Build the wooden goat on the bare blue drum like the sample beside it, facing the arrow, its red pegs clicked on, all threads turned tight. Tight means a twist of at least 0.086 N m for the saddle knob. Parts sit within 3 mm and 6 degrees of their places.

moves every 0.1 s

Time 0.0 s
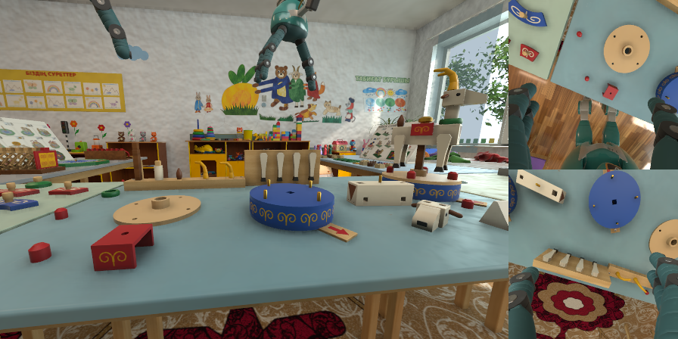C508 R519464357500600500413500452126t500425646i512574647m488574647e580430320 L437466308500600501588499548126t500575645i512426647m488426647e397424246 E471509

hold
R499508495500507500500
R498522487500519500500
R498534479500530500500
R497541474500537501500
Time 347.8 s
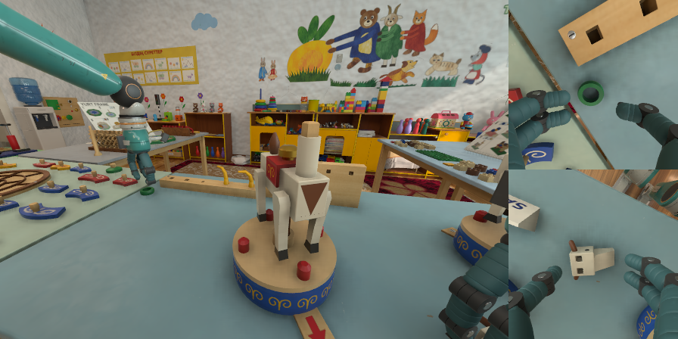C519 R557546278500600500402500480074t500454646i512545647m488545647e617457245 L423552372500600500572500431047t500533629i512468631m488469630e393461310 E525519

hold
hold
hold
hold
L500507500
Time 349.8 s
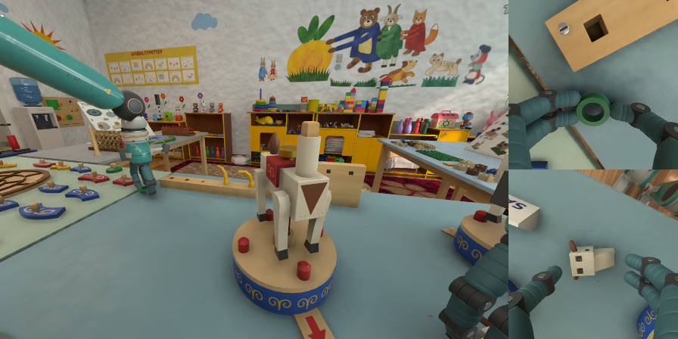C519 R557546278500600500402500480074t500454646i512545647m488545647e617457245 L423557371501600501571500430029t500524629i512479630m488478630e394464311 E525519

L507469494500507500500
L515464487500514500500t500497499i500502499m500504499
L523459482500522500500
L529456477499528501500
L532455475499530500500e497481492
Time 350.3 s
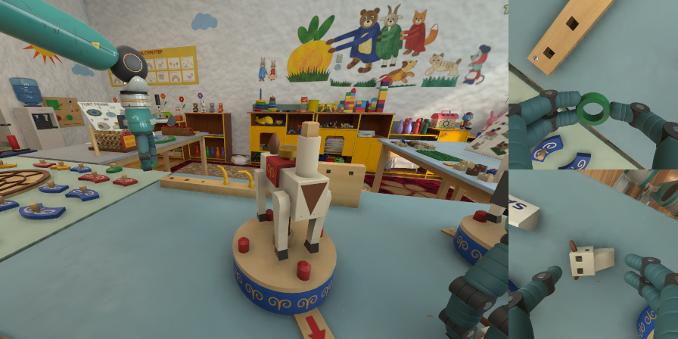C519 R557546278500600500402500480074t500454646i512545647m488545647e617457245 L435535362500600501540501408028t500524629i512480630m488478631e390455306 E525519

L532456474500531500500
L533458473500531500500
L535461471499531500500
L539467469499531500500
L542473466499532500500
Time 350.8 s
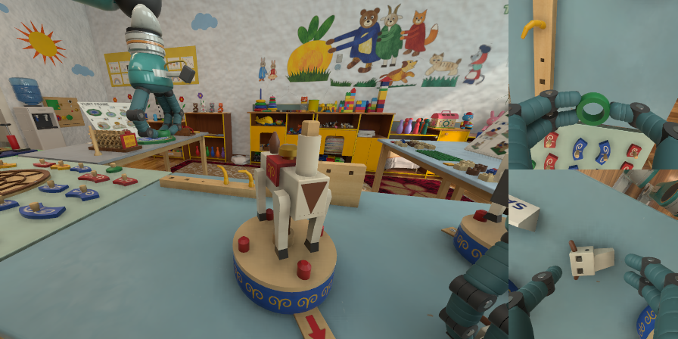C519 R558547271500600500402500480074t500454646i512545647m488545647e619458238 L457515340501600502480502402028t500524629i512480630m488478631e392449299 E525519

L544480465499531500500
L546486464499530500500
L547489463500530500500e526495519
L547490462500531500500
L546490462499531500500
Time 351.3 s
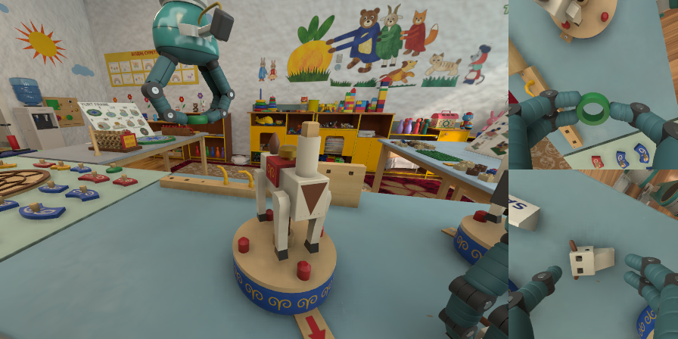C519 R557546278500600500402500480074t500454646i512545647m488545647e617457245 L481506325500600502429501430028t500524629i512480630m488478631e403446314 E525519

L546491462499530500500
L547490463500530499500e547496519
L547490463500530500500e552494517
L546491463499530500500e555494513
L544492465499528500500e554494508
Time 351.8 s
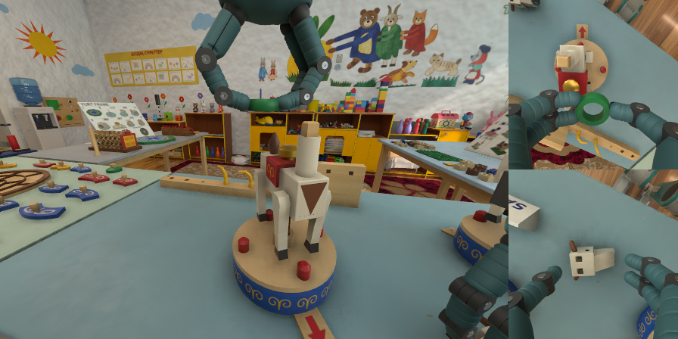C519 R557546278500600500402500480074t500454646i512545647m488545647e617457245 L506501304500600501402500480028t500524629i512480630m488478631e431444325 E525519

L534499473500521499500
L522505482500514499500i500502500m500505498
L510506492499507499500
hold
L500500500500500500500
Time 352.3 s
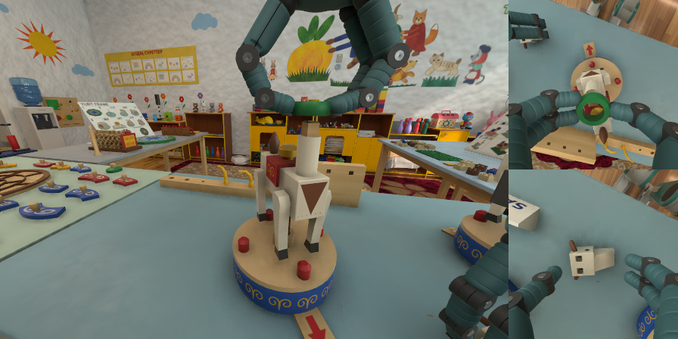C520 R557547275500600500402500482074t500454646i512545647m488545647e617458241 L515503295501600500400501501028t500524629i512480630m488478630e446445325 E525519

hold
hold
L500501500
L501503499499500499500
L501509499
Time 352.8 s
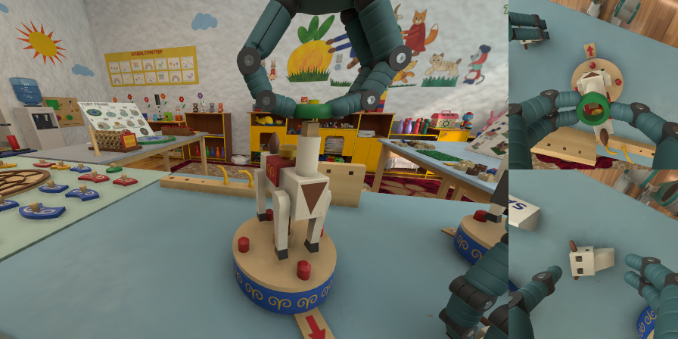C520 R557547275500600500402500482074t500454646i512545647m488545647e617458241 L516504295502600500400502501028t500524629i512480630m488478630e446446325 E525519

L500514500
L500516500
L500516500
L500516500
L500516500
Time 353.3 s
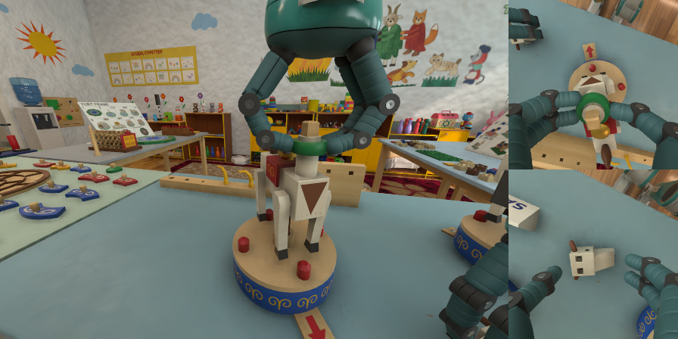C520 R557547275500600500402500482074t500454646i512545647m488545647e617458241 L516513295502600500400502501028t500524629i512480630m488478630e446450327 E525519

L500516500
L500515500
L500509500
hold
hold
hold
